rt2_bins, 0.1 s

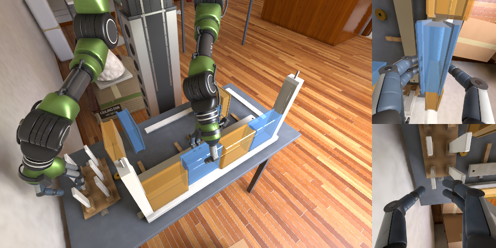R 438 -563 175, 0 4 -100, -1 100 4, 33, tips 0 -26 146, 12 24 147, -12 24 147. L 554 -156 166, -3 -14 -99, 100 0 -2, 44, tips 0 30 144, 12 -31 146, -12 -31 147. Base. Camera 834 -374 706, -58 34 -74, 53 85 -3

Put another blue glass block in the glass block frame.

0 128 128 128 128 128 128 189 128 128 128 128 128 128 128 128 128 128 128 125 128 128 128 196 128 128 128 128 128 128 128 128 128 128 128 128
